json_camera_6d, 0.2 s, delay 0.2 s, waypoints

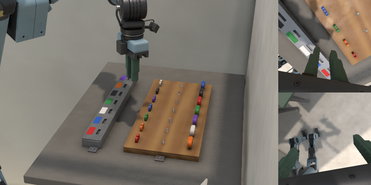R -597 -15 898, -1 90 44, -72 30 -63, 110. L -20 -52 1383, -1 90 44, 47 39 -79, 20. Base. Camera 720, 1 -90 -44
{"right": {"position": [-0.597, -0.015, 0.898], "rotation": [0.697, 0.322, -0.640, -0.717, 0.298, -0.630], "gripper": 0.110}, "left": {"position": [-0.020, -0.052, 1.383], "rotation": [0.881, -0.201, 0.429, 0.473, 0.392, -0.789], "gripper": 0.020}, "base": [0.000, 0.000, 0.000]}

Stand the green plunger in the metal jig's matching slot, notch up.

{"right": {"position": [-0.597, -0.015, 0.898], "rotation": [0.697, 0.322, -0.640, -0.717, 0.298, -0.630], "gripper": 0.110}, "left": {"position": [0.000, -0.025, 1.391], "rotation": [0.710, -0.303, 0.636, 0.704, 0.321, -0.633], "gripper": 0.020}, "base": [0.000, 0.000, 0.000]}
